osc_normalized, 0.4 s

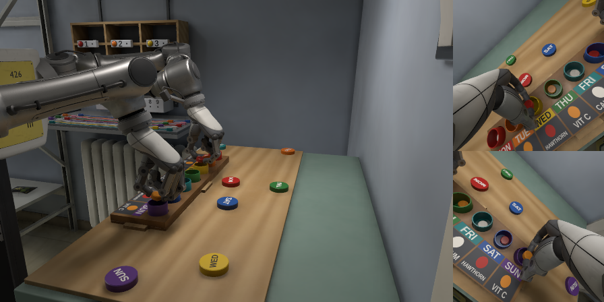R 604 -76 923, -26 -5 -97, 95 16 -26, 7, tips 17 35 122, 18 69 124, 7 47 74, -11 45 65. L 592 183 924, -26 2 -97, -96 7 26, 7, tips 17 -35 122, 18 -69 124, 7 -48 74, -11 -45 66. Base. Camera 948 -630 1208, -31 91 -28, 95 32 0

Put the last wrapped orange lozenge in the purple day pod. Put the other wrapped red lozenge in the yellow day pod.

[-0.005, 0.000, -0.024, 0.000, 0.000, 0.000, 0.84, 0.000, -0.027, 0.002, -0.002, 0.026, 0.006, 0.000, 0.000, 0.000, 0.000, 0.000, 0.000, 0.003, 0.003, -0.024, 0.000, 0.000, 0.000, 0.83, 0.001, 0.023, 0.003, -0.004, -0.027, 0.006, 0.000, 0.000, 0.006, 0.000, 0.000, 0.006, 0.000, 0.000, 0.000]
